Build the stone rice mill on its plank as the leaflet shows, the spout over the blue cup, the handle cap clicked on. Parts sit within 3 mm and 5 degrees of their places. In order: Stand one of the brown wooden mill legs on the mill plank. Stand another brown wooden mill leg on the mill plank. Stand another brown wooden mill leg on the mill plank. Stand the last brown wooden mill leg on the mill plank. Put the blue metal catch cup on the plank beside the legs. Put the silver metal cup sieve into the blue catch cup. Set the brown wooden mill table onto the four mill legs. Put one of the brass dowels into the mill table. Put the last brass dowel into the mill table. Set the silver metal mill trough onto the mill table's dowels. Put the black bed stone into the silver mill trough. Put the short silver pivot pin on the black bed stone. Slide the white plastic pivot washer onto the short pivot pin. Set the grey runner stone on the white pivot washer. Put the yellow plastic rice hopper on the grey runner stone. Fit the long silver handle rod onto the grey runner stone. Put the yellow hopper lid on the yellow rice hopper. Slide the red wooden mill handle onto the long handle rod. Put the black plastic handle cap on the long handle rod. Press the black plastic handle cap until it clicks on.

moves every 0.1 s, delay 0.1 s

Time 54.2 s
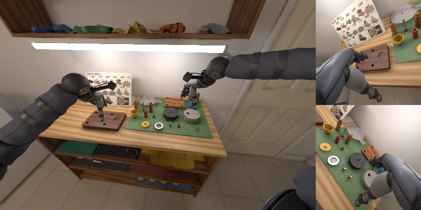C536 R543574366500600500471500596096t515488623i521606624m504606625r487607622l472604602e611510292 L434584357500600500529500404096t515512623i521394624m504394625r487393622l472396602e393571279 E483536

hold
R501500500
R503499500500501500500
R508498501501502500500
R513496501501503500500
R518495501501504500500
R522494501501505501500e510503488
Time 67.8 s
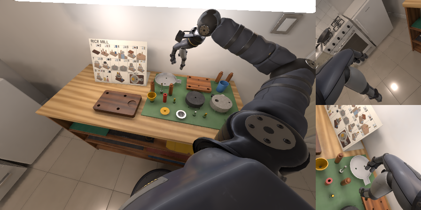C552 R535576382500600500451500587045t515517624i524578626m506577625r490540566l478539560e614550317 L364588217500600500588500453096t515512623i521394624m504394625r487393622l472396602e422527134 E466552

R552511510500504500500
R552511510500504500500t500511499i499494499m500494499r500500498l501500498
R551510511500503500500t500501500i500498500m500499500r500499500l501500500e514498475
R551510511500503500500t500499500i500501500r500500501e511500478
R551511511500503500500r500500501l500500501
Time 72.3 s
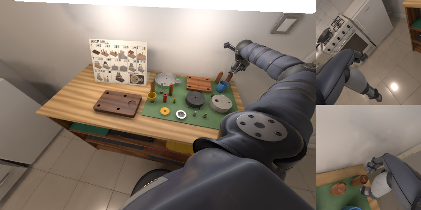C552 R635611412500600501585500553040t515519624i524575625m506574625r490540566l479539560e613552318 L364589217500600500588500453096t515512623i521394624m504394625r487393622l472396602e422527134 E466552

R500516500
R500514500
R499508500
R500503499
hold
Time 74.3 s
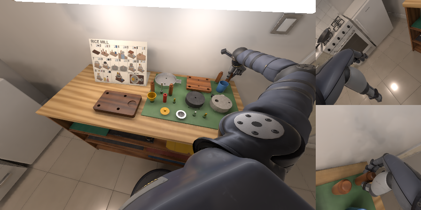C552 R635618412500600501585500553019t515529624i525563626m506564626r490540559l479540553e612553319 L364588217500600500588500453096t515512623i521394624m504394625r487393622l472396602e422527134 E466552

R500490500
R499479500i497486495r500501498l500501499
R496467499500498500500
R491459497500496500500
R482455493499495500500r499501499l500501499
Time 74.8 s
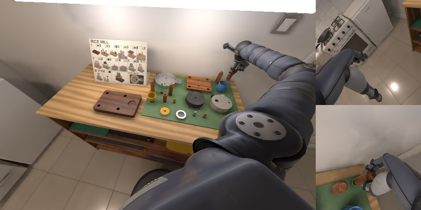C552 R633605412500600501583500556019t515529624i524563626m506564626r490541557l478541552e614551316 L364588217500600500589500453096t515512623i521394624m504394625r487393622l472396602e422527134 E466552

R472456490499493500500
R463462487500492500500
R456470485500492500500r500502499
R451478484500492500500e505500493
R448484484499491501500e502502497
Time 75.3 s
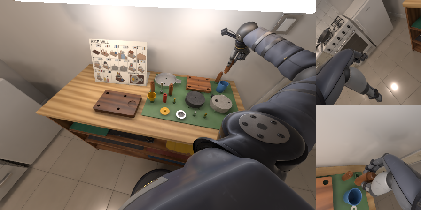C552 R613587405500600501575499567019t515529624i524563625m506564626r490543556l478542551e618548311 L364588217500600500588500453096t515512623i521394624m504394625r487393622l472396602e422527134 E466552

R447489484499491501500e500502500
R445492484499491501500
R444495484499490500500
R444498485499490500500
R444501486499491501500
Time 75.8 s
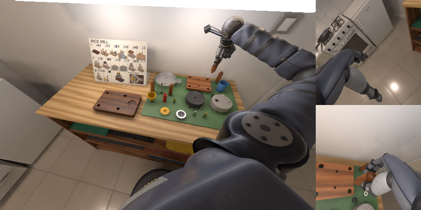C552 R585582397500600500562499578019t515529624i524563625m506564626r490543556l478542551e617549313 L364588217500600500588500453096t515512623i521394624m504394625r487393622l472396602e422527134 E466552

R444502487500491501500
R444503487500490500500
R444504488499490500500
R444505489499491501500
R444505489500491501500e477505526
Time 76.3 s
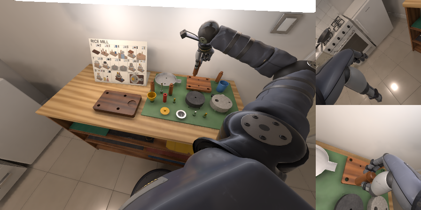C552 R552584390500600500547500589019t515529624i524563625m506564626r490543556l478542551e609552323 L364588217500600500589500453096t515512623i521394624m504394625r487393622l472396602e422527134 E466552

R444505490500491500500e475503526
R445505491500491500500
R444506491499491500500
R444506492499491501500
R444506493500490501500
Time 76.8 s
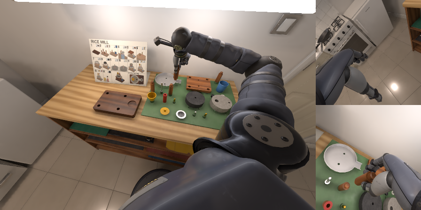C552 R522588385499600500531500595019t515529624i524563625m506564626r490543556l478542551e592555338 L364589217500600500588500453096t515512623i521394624m504394625r487393622l472396602e422527134 E466552

R444506493500490500500e460505522
R444505493500491500500e459504520
R444505495500491500500e456503518
R444506495500491500500
R444505496500491501500
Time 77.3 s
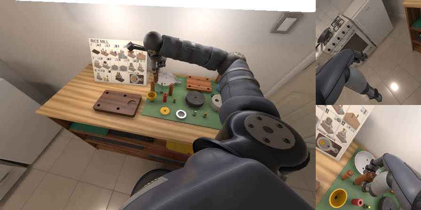C552 R494589382500600499516501599019t515529624i524563625m506564626r490543556l478542551e570556348 L364587217500600500588500453096t515512623i521394624m504394625r487393622l472396602e422526134 E466552

R444505497500491501500
R444506497500491501500
R444505498501490501500
R444505499501491500500e454497501
R444505499501491500500
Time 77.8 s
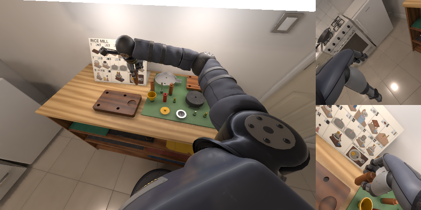C552 R464592381500600499499501600019t515529624i524563625m506564626r490543556l478542551e545558351 L364587217500600500589500453096t515512623i521394624m504394625r487393622l472396602e422527134 E466552

R444505500500491501500
R444506501500491501500t503526490i497485494m500485493
R444506502501491501500
R445509502501491501500
R446512503501491501500
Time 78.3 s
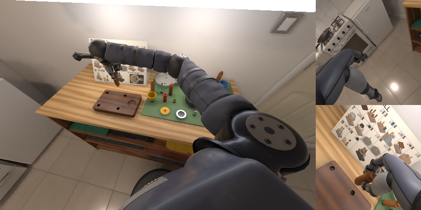C552 R434596382500600499482501598019t515529624i524563625m507564625r490543556l478542551e519558346 L364588217500600500589500453096t515512623i521394624m504394625r487393622l472396602e422527134 E466552

R451520503501491501500e456502480
R458526503501492501500
R473527503501495501500
R487525502500497501500
R497514502
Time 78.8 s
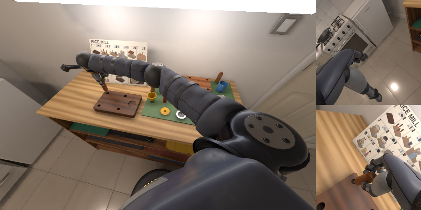C552 R416610383500600499471501596019t515529624i524563625m507564625r490543556l478542551e501562337 L364589217500600500588500453096t515512623i521394624m504394625r487393622l472396602e422527134 E466552

hold
R501500501501500500500
hold
R500500500
hold
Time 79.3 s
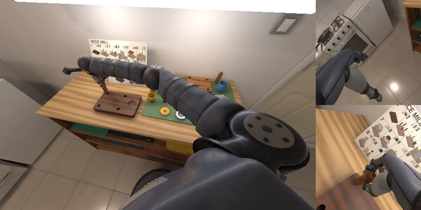C552 R415611383500600500470500595019t515529624i524563625m507564625r490543556l478542551e501563336 L364589217500600500588500453096t515512623i521394624m504394625r487393622l472396602e422527134 E466552

hold
hold
R500501500
R500503499500500499500
R500505499501500498500
R500505500
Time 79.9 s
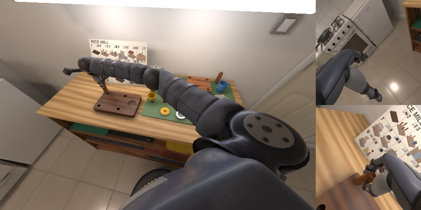C552 R415612383501600500470500595019t515529624i524563625m507564625r490543556l478542551e500564336 L364589217500600500588500453096t515512623i521394624m504394625r487393622l472396602e422527134 E466552

R501505501500500500500
R501505501
R500505500
R499504499t504527490i497486495
R500505499
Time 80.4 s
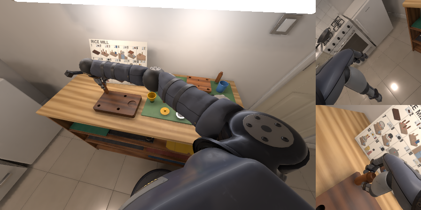C552 R415615383501600500470500595019t516529624i524563625m507564625r490543556l478542551e500565335 L364589217500600500588500453096t515512623i521394624m504394625r487393622l472396602e422527134 E466552

R500505500
R500505500
R500504500
R501504500
R501503500
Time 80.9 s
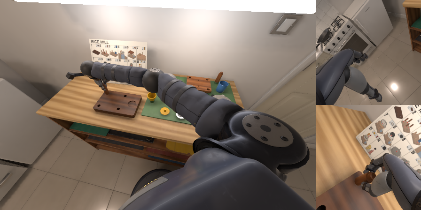C552 R415617383501600500470500595020t516529624i524563625m507564625r490543556l478542551e500566335 L364589217500600500588500453096t515512623i521394624m504394625r487393622l472396602e422527134 E466552

hold
hold
Rt502520494i498490497m499490496
Rt501506499i500497499m500497499
Rt500499500i500501500m500501500
Rt500498500i500502500m501502500
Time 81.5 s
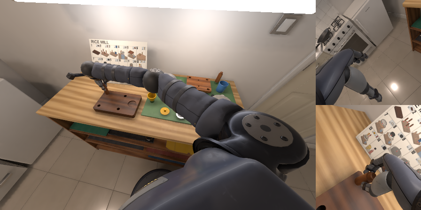C552 R415617383501600500470500595021t516528624i524564625m506564625r490543556l478542551e500566335 L364589217500600500588500453096t515512623i521394624m504394625r487393622l472396602e422527134 E466552

Rt500497500i499503500m500503500
Rt500496500i500504500m500505500
Rt500494500i500507500m500507500r500499502l500500503
R500499500t499496500i500505500m500505500r500498506l500499503
Rr500499504l501498506
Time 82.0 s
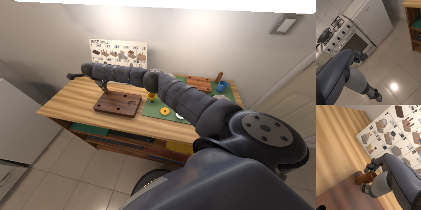C552 R416618383501600500470500595034t516522624i524571625m507572625r490542557l478541553e500567335 L364589217500600500588500453096t515512623i521394624m504394625r487393622l472396602e422527134 E466552

Rr500499506l501499503
Rr500499505l500500503
Rl500500502
Rr500500502
Rr500500501
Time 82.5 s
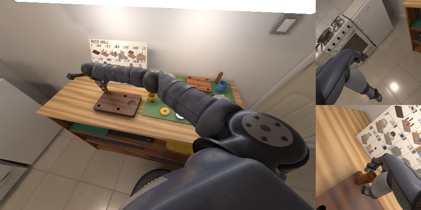C552 R415618383501600500470500595037t515521624i524572625m507573625r490540565l478540558e500566335 L364589217500600500588500453096t515512623i521394624m504394625r487393622l472396602e422527134 E466552

Rl500500501
R500497500t500499500i500502500m500502500
R500485500
R502471500l501499501
R508460501500502500500t500499500e508478510
R517457503500505500500e515477513
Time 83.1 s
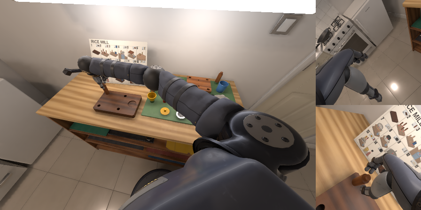C552 R418604384501600501472500596040t515520624i524574625m507575626r490540566l479539560e502560337 L364588217501600500588500453096t515512623i521394624m504394625r487393622l472396602e422526134 E466552

R533467506500507500500
R546480508500508500500
R554492510499510500500
R555498510499510500500
R555502509499510499500
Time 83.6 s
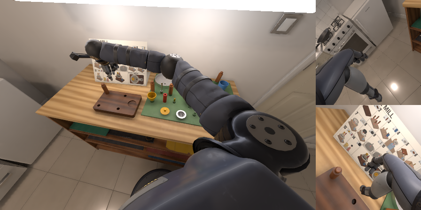C552 R440596387500600501486499599040t515519624i524574625m507575626r490540566l479539560e522558347 L364588217500600500588500453096t515512623i521394624m504394625r487393622l472396602e422527134 E466552

R554502508499510499500e545503510
R554502509499510500500e545501508
R555502509500510500500e546502505
R556502509500510499500e543501503
R555501510499510499500
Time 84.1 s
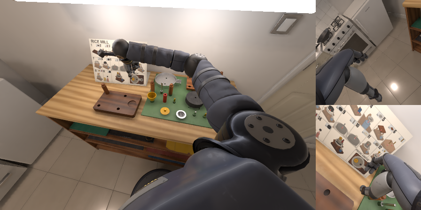C552 R472597392501600501507499600040t515519624i524574625m507575626r490540566l479539560e547559351 L364588217500600500588500453096t515512623i521394624m504394625r487393622l472396602e422526134 E466552

R554501509499510500500
R554500509500510500500
R554502509500510500500
R554502509499510500500
R554501509499510499500e537495490
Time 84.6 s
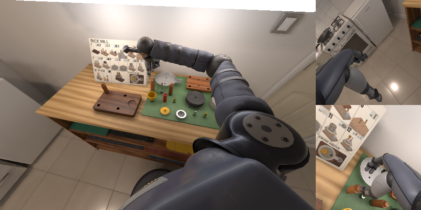C552 R498597396500600500523500597040t515519624i524574625m507575626r490540566l479539560e569560348 L364588217500600500588500453096t515512623i521394624m504394625r487393622l472396602e422527134 E466552

R554501509500510499500e537493488
R554500509500510500500
R555501509500510500500
R554501509500510500500
R554501509500510500500
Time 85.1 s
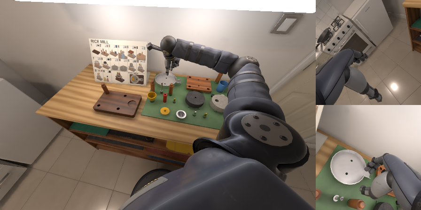C552 R527598401500600500541500591040t515519624i524574625m507575626r490540566l479539560e588558340 L364588217500600500588500453096t515512623i521394624m504394625r487393622l472396602e422527134 E466552

R554501509500510500500
R554501509500510500500
R554501509500510500500
R554501509500510499500
R554501509500510499500
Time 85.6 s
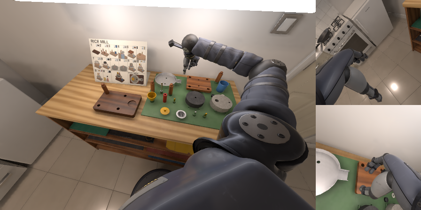C552 R559599406500600500558500581040t515519624i524574625m507575626r490540566l479539560e602556330 L364588217500600500588500453096t515512623i521394624m504394625r487393622l472396602e422527134 E466552

R554501509500510500500
R554500509500510500500
R554500508500510500500
R554501509501510500500
R554501509501510500500
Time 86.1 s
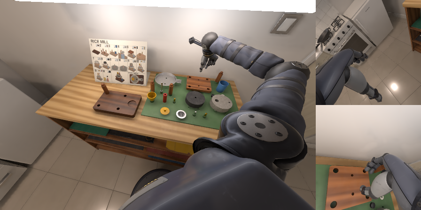C552 R588599411500600500573500569040t515519624i524574625m507575626r490540566l479539560e609553323 L364588217500600500588500453096t515512623i521394624m504394625r487393622l472396602e422527134 E466552

R554501509500510500500
R553501509500509499500
R552502508500509499500
R547504507501509500500
R534508506501507500500
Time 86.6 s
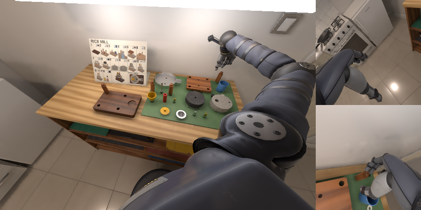C552 R615601415499600500583501556040t515519624i524574625m507575626r490540566l479539560e611552321 L364588217500600500588500453096t515512623i521394624m504394625r487393622l472396602e422527134 E466552

R520511503500504499500
R508508501500502499500
hold
R500500500
hold
R500503500
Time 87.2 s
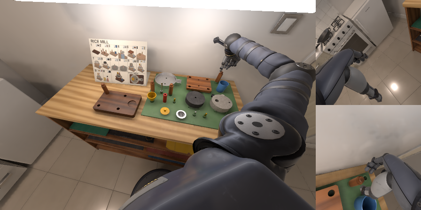C552 R619603416500600500585500553040t515519624i524574625m507575626r490540566l479539560e610553322 L364588217500600500589500453096t515512623i521394624m504394625r487393622l472396602e422527134 E466552

R499512501
R499522502
R500527502
R500526500
R500520500
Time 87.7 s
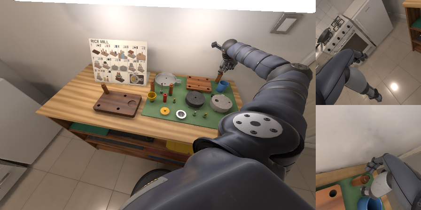C552 R618613416500600500585500553040t515519624i524574625m507575626r490540566l479539560e609555323 L364588217500600500588500453096t515512623i521394624m504394625r487393622l472396602e422527134 E466552

R501514500
hold
R500502499
hold
hold
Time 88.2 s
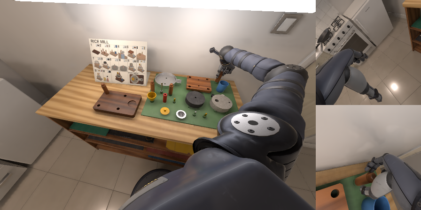C552 R619618416500600500585500553040t515519624i524574625m507575626r490540566l479539560e609556323 L364588217500600500588500453096t515512623i521394624m504394625r487393622l472396602e422527134 E466552

Rt500505500i500495500m500494500
Rt500512500i500488500m500487500
Ri500488500m500487500
Rt500511500m500494500
Rt500501500i500499500m499498499
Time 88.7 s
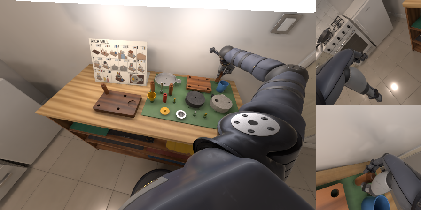C552 R619618416500600500585500553022t515527625i524564626m507565627r490540566l479539560e609556323 L364588217500600500588500453096t515512623i521394624m504394625r487393622l472396602e422527134 E466552

Rt501512496i499495498m499493496r500500499l500500498
Rt502522492i498489496m499487494r500500497
Rt503529489i498487495m499485494l501500497
Rr500500497
Ri498486496m500485494r500500497l501501497
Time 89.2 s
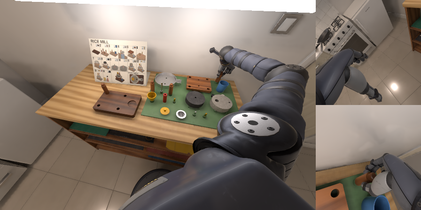C552 R619618416500600500585500553019t515529624i524563625m505564626r490540562l479539556e609556323 L364588217500600500588500453096t515512623i521394624m504394625r487393622l472396602e422527134 E466552

Rr500500497
Rr500500497l500500498
Rr500500497l500500498
R499497500
R499489500i497487495r500501498l500501498
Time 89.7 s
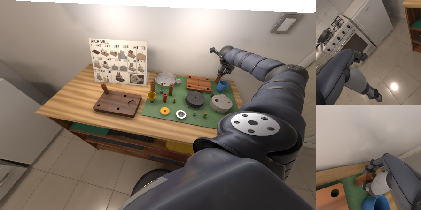C552 R618618416500600500585500553019t515529624i525562626m507564626r490540558l479540553e609556323 L364588217500600500588500453096t515512623i521394624m504394625r487393622l472396602e422527134 E466552

R498479498500499500500
R491471491500497500500
R481468483500495500500r499501499l500501499
R469475474500493500500
R460485468499492500500
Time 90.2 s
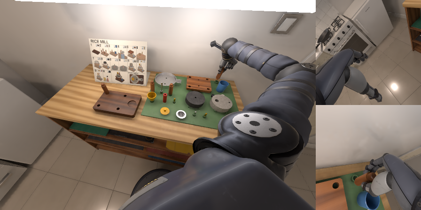C552 R611604410500600501581499559019t515529624i525562625m507564626r490541557l478541551e614551317 L364588217500600500589500453096t515512623i521394624m504394625r487393622l472396602e422527134 E466552

R455493466499491500500r500501499
R454497466499490501500
R453498467499490501500
R452499467499491501500
R451499468499491501500
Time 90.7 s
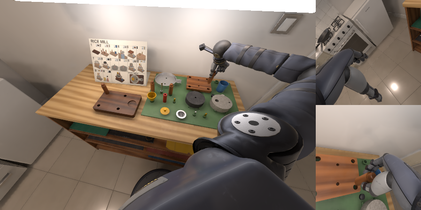C552 R583602390500600500568500573019t515529624i525562625m507564626r490542556l478541551e618546310 L364588217500600500588500453096t515512623i521394624m504394625r487393622l472396602e422527134 E466552

R451499470499491500500
R450499471499491500500
R449500472499490501500
R449500474499490501500
R448499475500490500500
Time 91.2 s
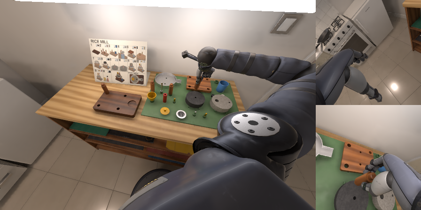C552 R560601377500600500556500583019t515529624i525562625m507564626r490542556l478541551e615549315 L364588217500600500588500453096t515512623i521394624m504394625r487393622l472396602e422527134 E466552

R447499476500490500500
R447499478499491500500
R447499479499491501500e469517532
R447498481500490501500e466515531
R446498482500490500500e460517532
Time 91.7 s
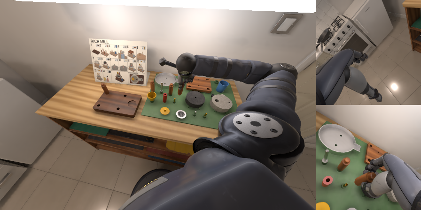C552 R531600365500600501540500592019t515529624i525562625m507564626r490542556l478541551e601558331 L364588217500600500589500453096t515512623i521394624m504394625r487393622l472396602e422527134 E466552

R445499482499490500500e452516532
R445499484499490500500e451512529
R445498486500491500500e449503526
R444498487500491501500e449490523
R444499488500490501500e449481519
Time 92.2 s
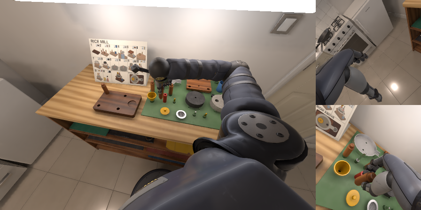C552 R499600357500600500522500598019t515529624i525562625m507564626r490542556l478541551e575561346 L364588217500600500589500453096t515512623i521394624m504394625r487393622l472396602e422527134 E466552

R445498490500490500500e451475516
R444498491500490500500e450472512
R444498493500491500500e451474507
R444497495500491501500e452483503
R444498496500490501500e452493499
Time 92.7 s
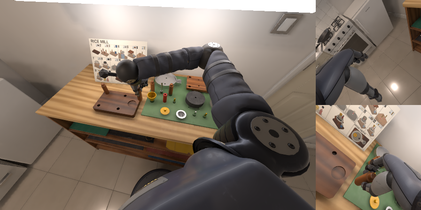C552 R472599353500600500506500600019t515529624i525562625m507564626r490542556l478541551e547549351 L364589217500600500589500453096t515512623i521394624m504394625r487393622l472396602e422527134 E466552

R443499497500490501500e455497497
R443499499500490501500t504528489i497486495r500501500
R443498500500491501500
R444499501500491501500
R444500502500491501500
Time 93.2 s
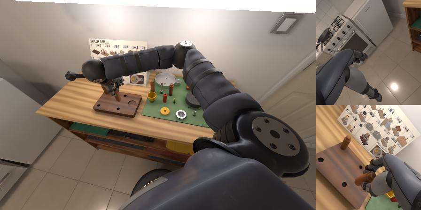C552 R441598353500600500489500599019t515529624i524562625m507564626r490543556l478541551e523548348 L364588217500600500589500453096t515512623i521394624m504394625r487393622l472396602e422526134 E466552

R444503503500491501500
R445507504500491501500
R449515506500491501500
R456521506500492501500
R472525504501494501500
